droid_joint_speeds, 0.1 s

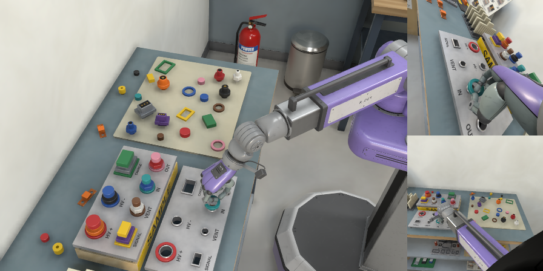R joints -50 87 76 -2 -54 3, 458 510 53, -5 -6 -100, 66 74 -8, 0, tips 18 39 104, 20 55 103, 7 34 76, -8 30 69, -17 30 61. Torso joints 696. Base. Camera 230 1204 1086, 25 -64 -72, -93 -38 1

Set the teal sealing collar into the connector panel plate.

[-0.01, -0.03, 0.001, 0.00, 0.03, 0.01, 1.00, 0.000, 0.000, 0.000, 0.000, 0.000, 0.000, 0.000, 0.000, 0.000, 0.000, 0.000, 0.000, 0.000, 0.000, 0.000, 0.000, 0.000, 0.000, 0.00]
